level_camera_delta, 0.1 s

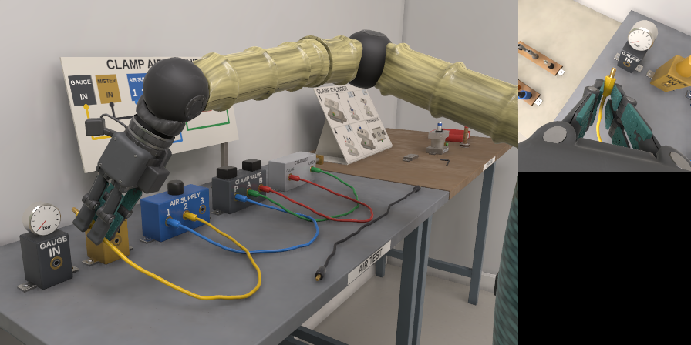R -236 238 635, -54 84 6, 34 16 93, 14. Camera 377, 0 25 97, 100 0 0

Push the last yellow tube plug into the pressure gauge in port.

R474533515505520486486
